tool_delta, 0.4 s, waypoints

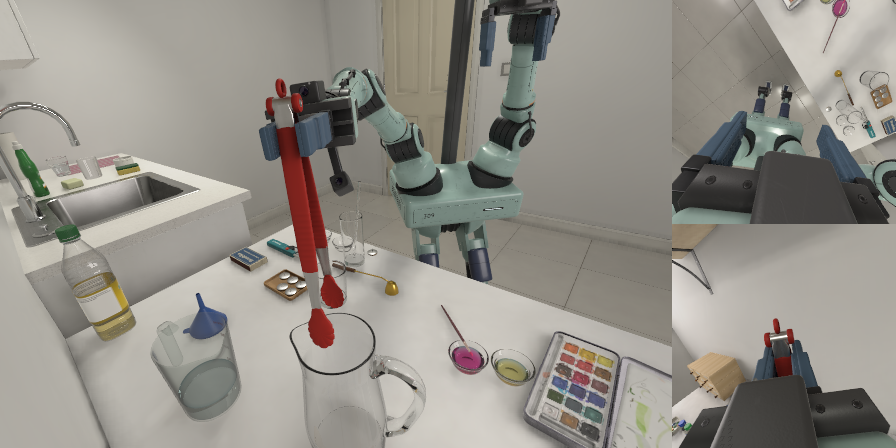R -48 53 291, -17 -3 -98, -98 5 17, 22. L 345 14 705, 0 100 0, -100 0 -4, 94. Camera 1266, -4 43 90, 100 10 0

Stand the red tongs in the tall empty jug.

R343520496500500512478 L500500500
